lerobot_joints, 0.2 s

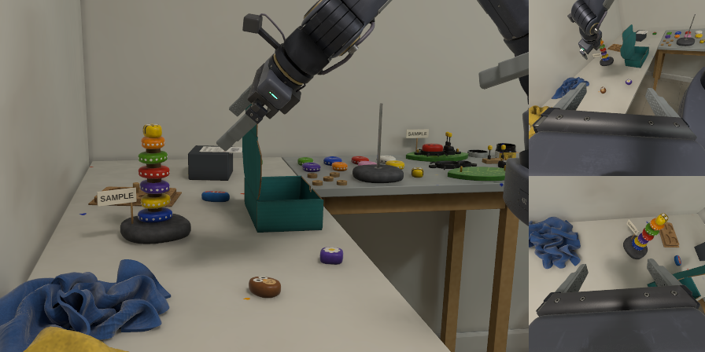R joints -22 47 -5 87 100 -49 78, 645 -155 255, 61 -40 -68, -24 -92 32, 110. L joints 17 -10 -4 149 74 50 22, 314 115 333, 52 -77 -36, -85 -44 -28, 110. Torso joints 550. Base. Camera 737 870 407, -14 -96 -22, -99 14 1
{"right_j1.pos": -21.6, "right_j2.pos": 46.6, "right_j3.pos": -4.6, "right_j4.pos": 87.1, "right_j5.pos": 99.7, "right_j6.pos": -48.7, "right_j7.pos": 78.1, "right_grip.pos": 100, "left_j1.pos": 17.1, "left_j2.pos": -10.1, "left_j3.pos": -4.3, "left_j4.pos": 148.6, "left_j5.pos": 74.1, "left_j6.pos": 50.4, "left_j7.pos": 22.2, "left_grip.pos": 100, "t1.pos": 549.6, "forward.pos": 0.0, "left.pos": 0.0, "turn_left.pos": 0.0}

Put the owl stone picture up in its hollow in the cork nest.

{"right_j1.pos": -21.2, "right_j2.pos": 52.4, "right_j3.pos": 1.2, "right_j4.pos": 80.8, "right_j5.pos": 103.5, "right_j6.pos": -57.6, "right_j7.pos": 91.5, "right_grip.pos": 100, "left_j1.pos": 17.1, "left_j2.pos": -10.1, "left_j3.pos": -4.3, "left_j4.pos": 148.6, "left_j5.pos": 74.1, "left_j6.pos": 50.4, "left_j7.pos": 22.2, "left_grip.pos": 100, "t1.pos": 549.4, "forward.pos": 0.0, "left.pos": 0.0, "turn_left.pos": 0.0}
